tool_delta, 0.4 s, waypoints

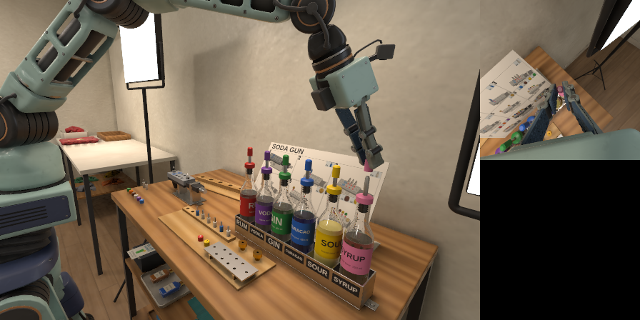R 252 101 451, 50 86 10, 19 0 -98, 15. Base. Camera 422, 0 24 97, 100 -1 0

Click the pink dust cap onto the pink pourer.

R498499503500500500485 B500500500
